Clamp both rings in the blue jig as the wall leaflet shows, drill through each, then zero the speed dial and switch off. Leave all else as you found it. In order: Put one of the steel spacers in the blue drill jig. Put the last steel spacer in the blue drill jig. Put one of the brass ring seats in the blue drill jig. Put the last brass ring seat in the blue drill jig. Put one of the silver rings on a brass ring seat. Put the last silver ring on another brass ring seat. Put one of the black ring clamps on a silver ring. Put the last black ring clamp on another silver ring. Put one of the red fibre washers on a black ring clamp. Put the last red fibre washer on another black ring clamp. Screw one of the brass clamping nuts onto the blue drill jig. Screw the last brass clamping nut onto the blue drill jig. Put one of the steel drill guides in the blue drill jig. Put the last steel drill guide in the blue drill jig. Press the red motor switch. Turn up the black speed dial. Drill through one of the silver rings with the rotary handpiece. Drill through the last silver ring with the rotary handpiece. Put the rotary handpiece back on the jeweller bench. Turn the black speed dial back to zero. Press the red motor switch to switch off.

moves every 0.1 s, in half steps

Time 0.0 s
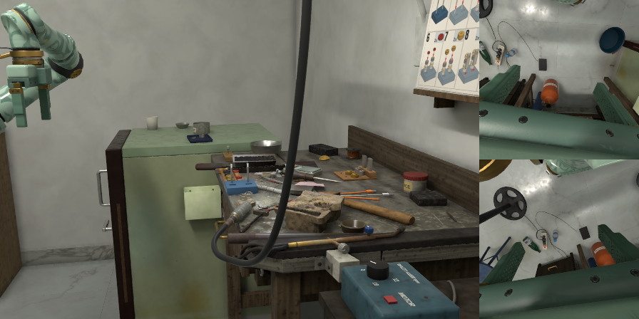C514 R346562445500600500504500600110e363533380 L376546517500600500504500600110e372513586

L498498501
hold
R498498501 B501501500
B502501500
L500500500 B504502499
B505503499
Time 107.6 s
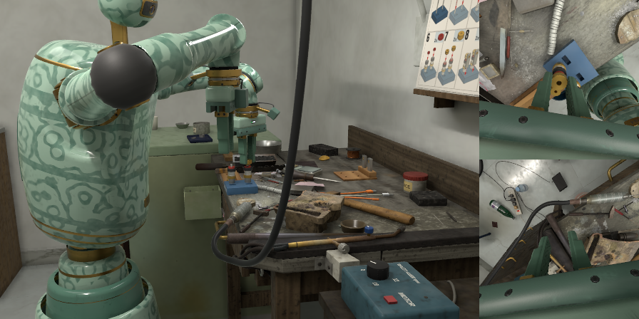C514 R486558481500600501520499598028e454517418 L499584570500600500423500436022e488526642

L498500501498614501500
L498500501498616501500
L498500501501614502500
L498500501501612502500
L498498501500614500500
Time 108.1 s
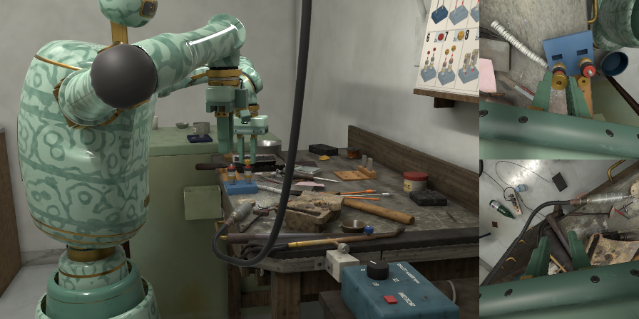C514 R486558481500600501520499598028e454517418 L498584570500600500408500538022e487519641

L498498501500614500500
L500498500500614500500
L500498500499614503500
L500498500499614503500
L500498500500614500500
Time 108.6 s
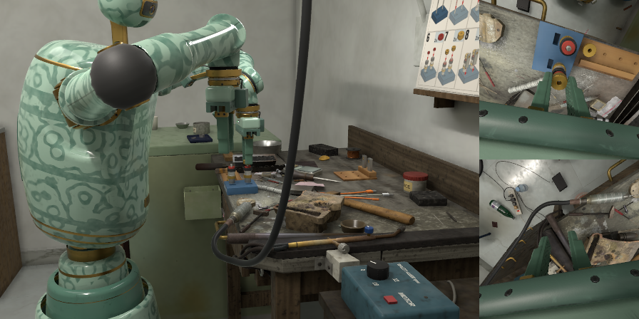C514 R486558481500600501520499598028e454517418 L498584570499600500491500600022e487514640

L500498500499610498500
L500498500500592500500
L500498500500564500500
L500498500500510500500
L500498500500458500510
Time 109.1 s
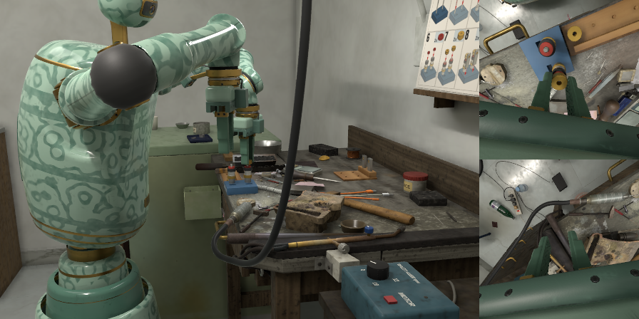C514 R486558481500600501520499598028e454517418 L498584570500600500540500592022e487511639

L500498500500420500500
L498498501499396498500
L498500501500386500500
L498500501500386500500
L500500500502386499500
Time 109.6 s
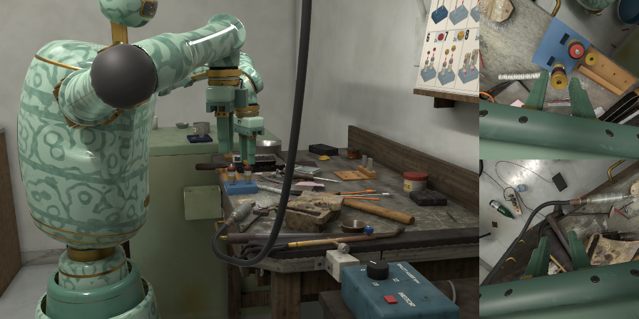C514 R486558481500600501520499598028e454517418 L498584570500600500444500583032e487515641

L498500501502386499500
L498500501500388500500e502528506
L500500500499386498500
L500500500502388499500
L497500499502388499500
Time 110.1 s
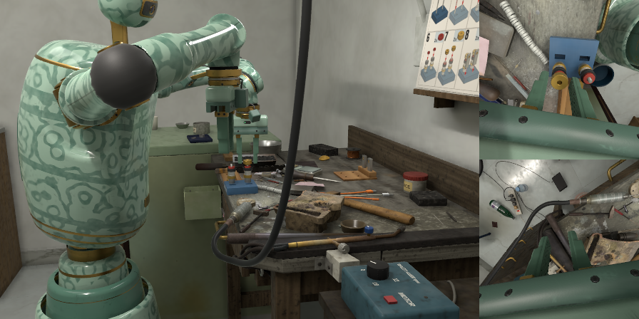C514 R486558481500600501520499598028e454517418 L499584570500600500401500490032e488521641

L497500499501386497500
L498498501499386498500
L498498501500386500500
L500500500500386500500
L500500500502386499500
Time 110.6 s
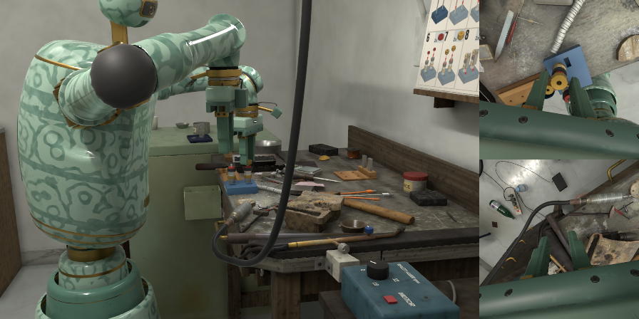C514 R486558481500600501520499598028e454517418 L499584570500600500463500407032e488528642

L498500501502386499500
L498500501502388499500
L500500500500388500500
L499500498499386498500
L498500501502386499500
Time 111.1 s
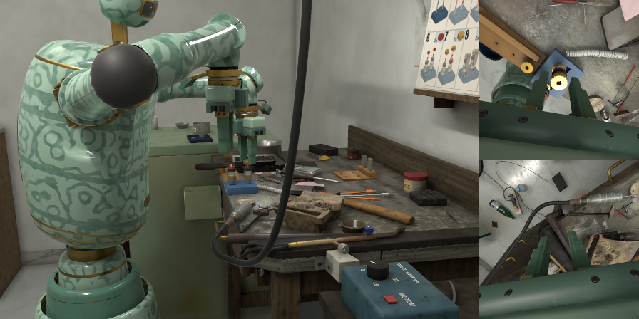C514 R486558481500600501520499598028e454517418 L498584570500600500565500424032e488536642

L498500501502388499500
L500500500502388499500e499538492
L499498498502386499500
L498500501500390500500
L498500501500408500500
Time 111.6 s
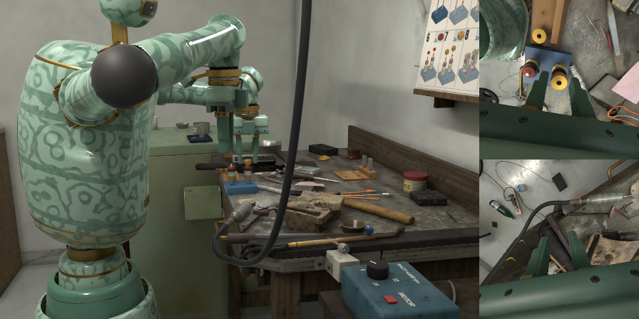C514 R486558480500600501520499598028e454517418 L498584570500600500598500519032e487545640

L498500501502434499500
L499498498502462499500
hold
L498500501
hold
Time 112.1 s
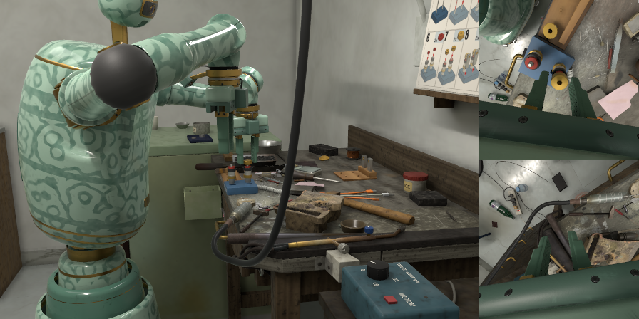C514 R486558481500600501520499598028e454517418 L498584570500600500591500542032e487548639

L498500501500506500483
L500498500500526500500
L498498501498554501500
L498498501498584501500
L498498501500604500500
